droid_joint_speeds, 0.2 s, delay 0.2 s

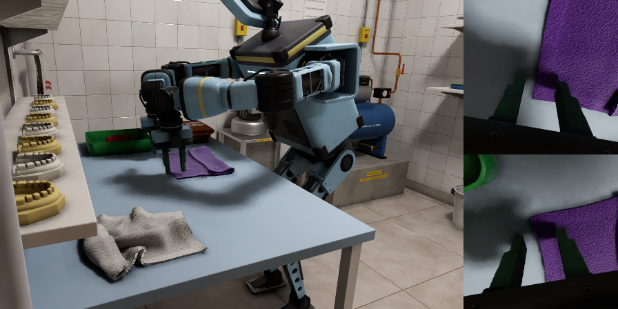R joints 114 15 -92 79 89 -87 -19, 541 -47 787, -10 1 -99, -99 13 10, 36. L joints 116 31 -94 84 -91 86 -40, 563 169 787, -8 1 -100, -99 6 8, 36. Torso joints 339. Base. Camera 885 1126 1129, -45 -85 -28, -89 46 3

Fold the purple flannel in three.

[-0.03, -0.01, -0.01, -0.02, -0.02, 0.02, -0.01, 0.67, -0.03, -0.01, -0.01, -0.03, -0.02, -0.03, -0.01, 0.68, 0.001, 0.000, 0.000, 0.00]
